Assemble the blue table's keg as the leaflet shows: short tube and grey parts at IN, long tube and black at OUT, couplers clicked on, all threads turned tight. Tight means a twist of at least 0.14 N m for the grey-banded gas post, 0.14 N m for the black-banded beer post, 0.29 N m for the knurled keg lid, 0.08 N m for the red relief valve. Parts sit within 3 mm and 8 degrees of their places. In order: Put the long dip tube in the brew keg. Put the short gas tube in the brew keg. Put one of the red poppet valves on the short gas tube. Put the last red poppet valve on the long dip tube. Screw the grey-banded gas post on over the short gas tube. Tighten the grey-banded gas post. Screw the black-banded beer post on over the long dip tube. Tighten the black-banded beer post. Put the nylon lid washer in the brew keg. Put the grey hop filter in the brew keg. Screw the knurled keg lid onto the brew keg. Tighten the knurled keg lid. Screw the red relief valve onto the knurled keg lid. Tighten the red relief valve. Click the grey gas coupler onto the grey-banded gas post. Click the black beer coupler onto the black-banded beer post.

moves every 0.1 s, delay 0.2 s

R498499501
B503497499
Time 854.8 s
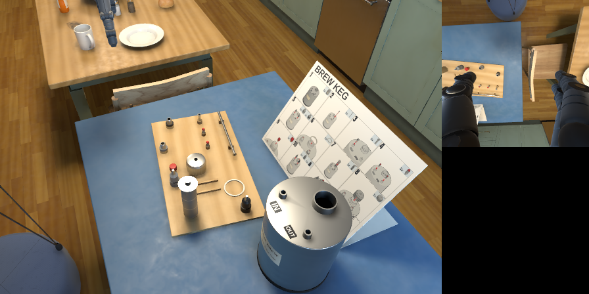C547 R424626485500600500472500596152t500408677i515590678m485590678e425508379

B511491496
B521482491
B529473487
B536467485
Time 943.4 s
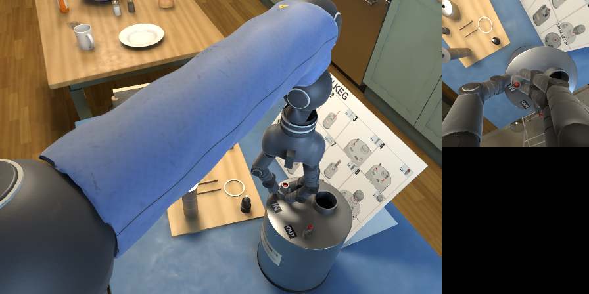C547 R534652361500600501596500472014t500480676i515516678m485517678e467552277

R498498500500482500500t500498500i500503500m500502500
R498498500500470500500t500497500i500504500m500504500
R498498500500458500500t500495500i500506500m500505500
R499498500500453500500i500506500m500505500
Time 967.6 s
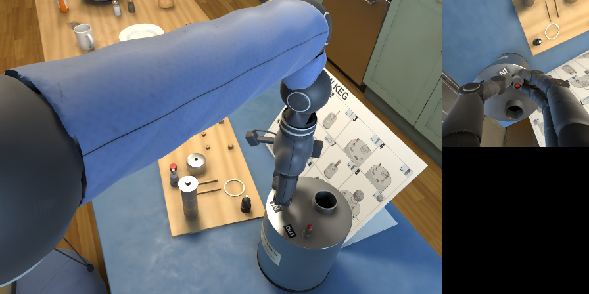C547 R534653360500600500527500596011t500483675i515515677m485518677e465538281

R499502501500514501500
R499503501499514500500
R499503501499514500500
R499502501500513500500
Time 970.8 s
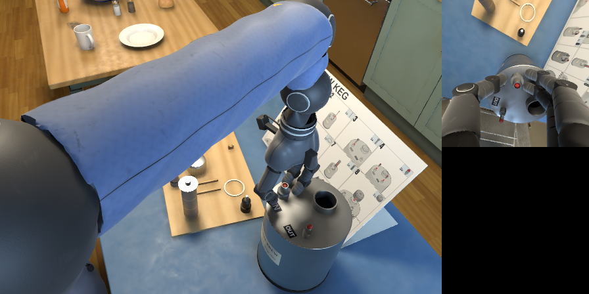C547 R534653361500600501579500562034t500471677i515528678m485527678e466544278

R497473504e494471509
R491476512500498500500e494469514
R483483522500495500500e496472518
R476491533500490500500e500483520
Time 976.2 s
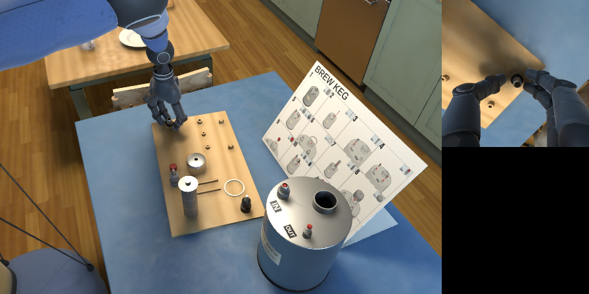C547 R460704467500600500425500566034t500471677i515528678m485528678e467553378

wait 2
Rt500505500i500494500m500495500
R499498501
Rt500505500m500495500
Rt500505500i500494500m500495500
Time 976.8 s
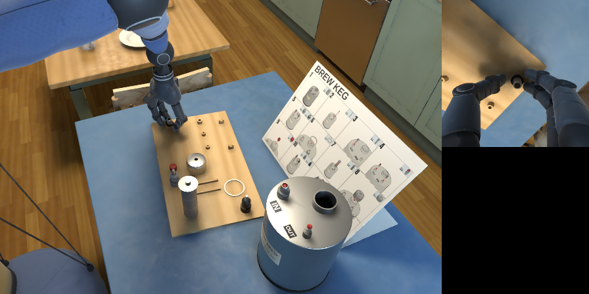C547 R460704467500600500425500566032t500472677i515527678m485527678e467554378

Rt500505500i500494500m500495500
Rt500505500i500494500m500495500
R499499500t500505500i500494500m500495500
Rt500502499i500498499m500499499
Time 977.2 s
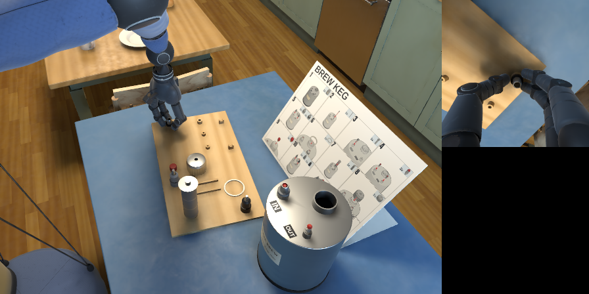C547 R460704467500600500425500566019t500479677i515520678m485521678e467554378

Rt500504498i500497498m500497498
Rt500507497i500495498m500495498
Ri500495498
hold
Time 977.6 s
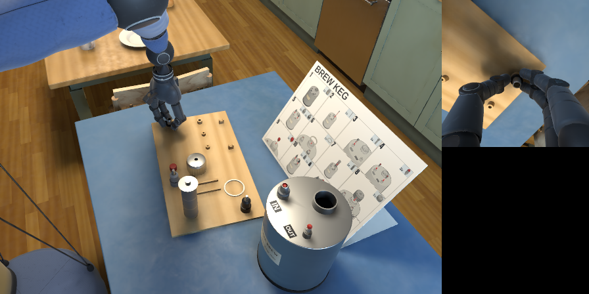C547 R460704467500600500425500566016t500480677i515517678m485520678e467554378

hold
R499490500t500510496i500493497m500492497
R500479499500499500500t500511496i500492497m500491497
R504468492500497500500i500491497
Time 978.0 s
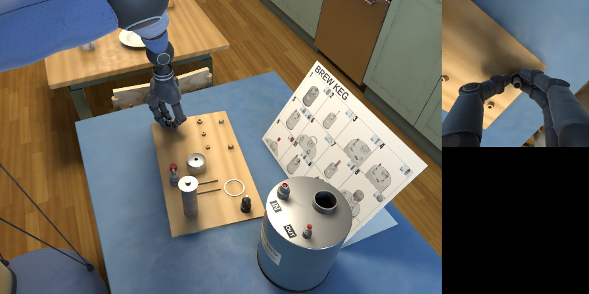C547 R460704467500600500425500566015t500481676i515517678m485519678e467554378

R509462483499494500500t500511496m500491497e500470481
R517459474499490500500m500490497e500464473
R520461467500486500500e500464467
R523464463500484500500e500466463
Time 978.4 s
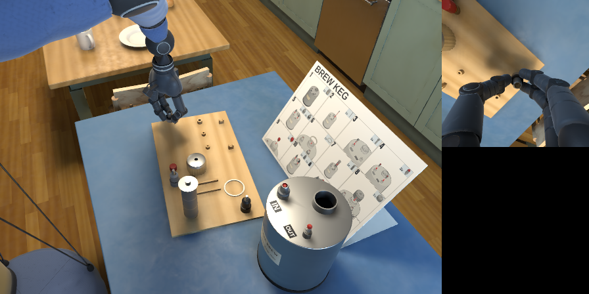C547 R463692463500600500422500562014t500481676i515516678m485519678e467544372

R525467461500483500500e499469463
R525469460499483501500e498471463
R525471460499483501500e497474464
R526473460499484500500e496477464
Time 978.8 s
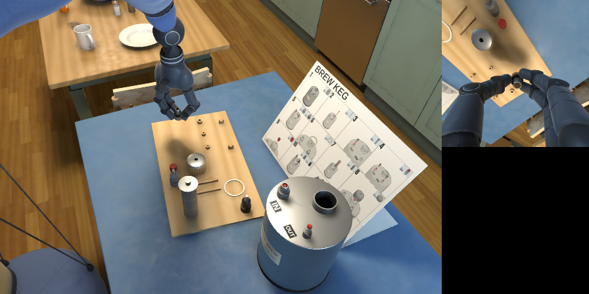C547 R474675445501600501408500540014t500481676i515516678m485519678e466525352

R526473459499484500500
R526474458499483500500e500491456
R527475458500483500500e501497454
R528478457500484500500e502503453
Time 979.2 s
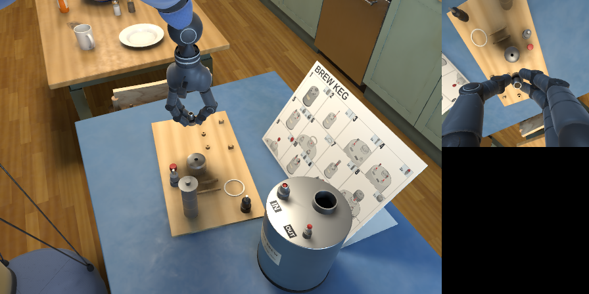C547 R486664427500600500401500516014t500481676i515516678m485519678e465516334

R527478458499484500500e499499459
R527479457499483500500e498501460
R527479457499483499500e497502461
R527480457499483500500e498507460
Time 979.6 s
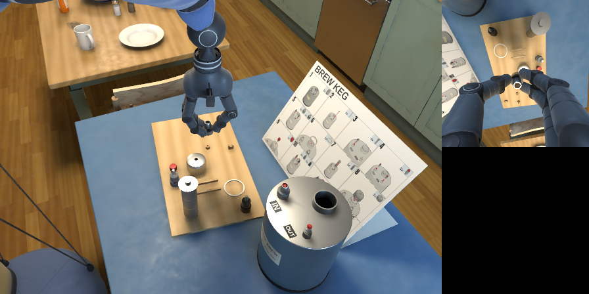C547 R496656411500600501400500494014t500481676i515516678m485519678e464515319

R528480456499483500500e497507463
R529482456499484500500e495503468
R528483456499484499500e496507468
R528483456500483499500e495505471
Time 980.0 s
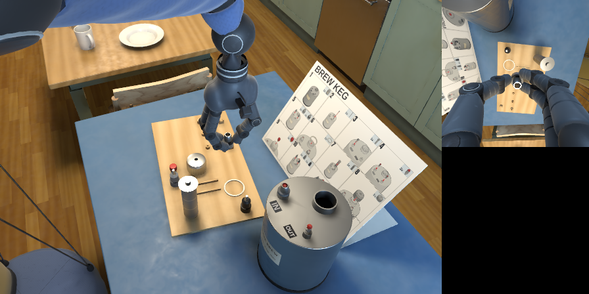C547 R510646389500600501406500466014t500481676i515516678m485519678e462517297

R528485455500483500500
R529485455499483500500
R528488456499483499500e497508480
R529490455499484499500e498512479
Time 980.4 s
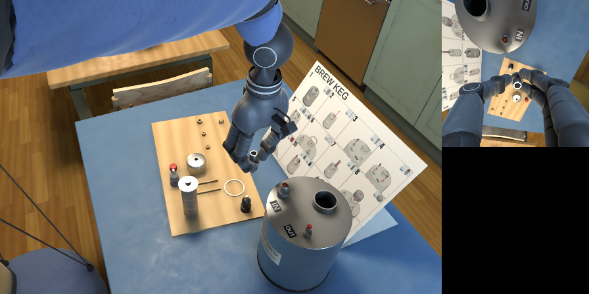C547 R522641371500600501416500446014t500481676i515516678m485519678e459517287

R529494454499484500500e498507486
R525499460500485500500e499503493
R520504469500487499500
R512508481499491499500
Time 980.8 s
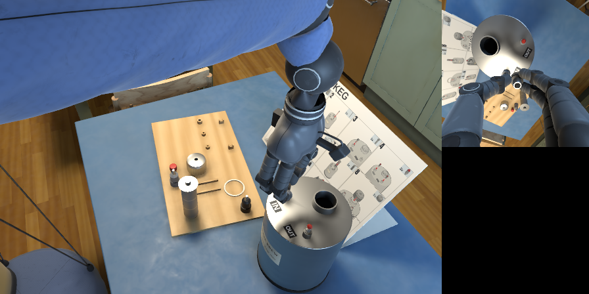C547 R536637349499600501434500425014t500481676i515516678m485519678e456519278

R505509491499495499500e506514498
R500505498e505513498
Rt500507498i500495499m500493498
R498498501
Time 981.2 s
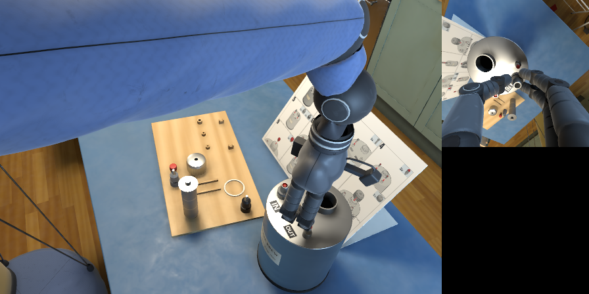C547 R541641342500600501443500418014t500481676i515516678m485519678e457521277

Rm500493497
Ri500495498
hold
hold
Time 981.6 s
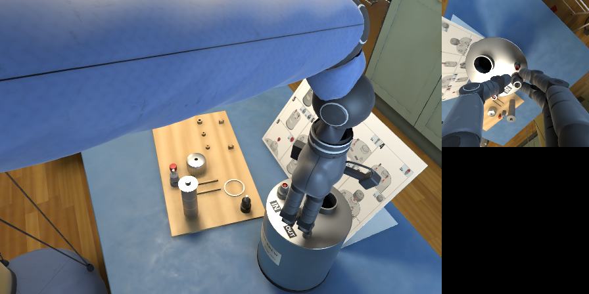C547 R541641341500600501443501418014t500481677i515517678m485519678e457522276

hold
hold
R498498502
hold
hold
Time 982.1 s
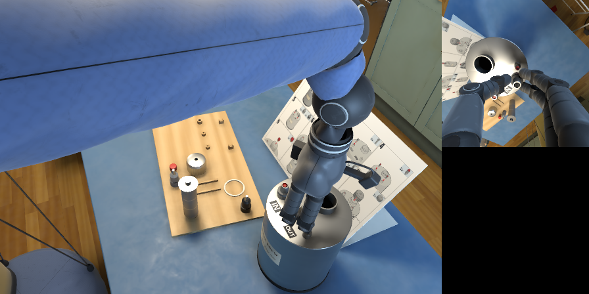C547 R541641341500600501443500418014t500481677i515516678m485519678e457522276

R499498501
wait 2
R500498500
R501498498
R502499498
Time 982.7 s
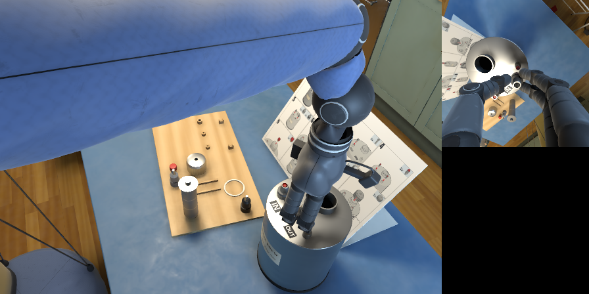C547 R541641341500600501443500418014t500481677i515516678m485519678e457522276

R502499498
R502499498
R502499498
R501500498
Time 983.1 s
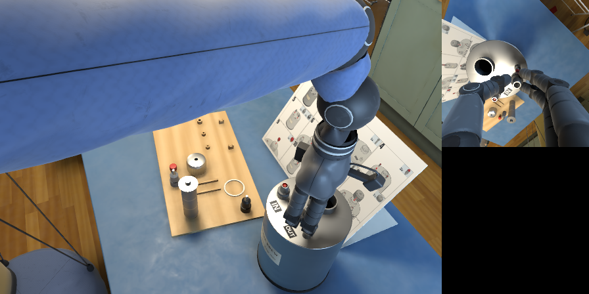C547 R543642340500600501443500418014t500481677i515516678m485519678e457522276

R501500498
R501500498
R501500499
R500502500
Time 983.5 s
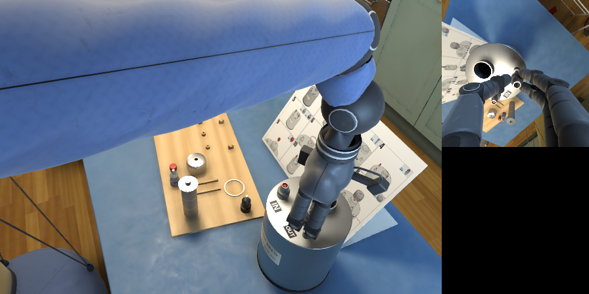C547 R544642339500600501443500418014t500481677i515516678m485519678e458523276

R499503501
R499504501
R499504501
R498504501
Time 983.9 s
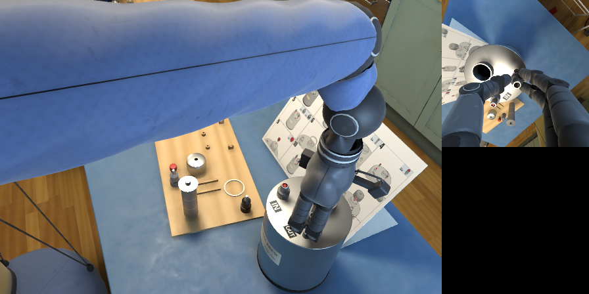C547 R545644338500600501443500418014t500481677i515516678m485519678e458524276

R498503501
R498503500
R499503500e505512499
R499504501e506516498
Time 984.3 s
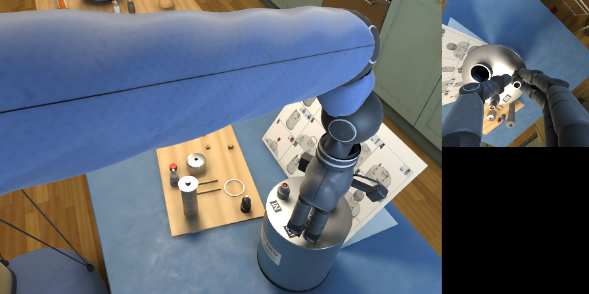C547 R545647338500600501443500418014t500481677i515516678m485519678e459525276

R499504501e506515499
R498503501e504511499
R498501501
R498500501
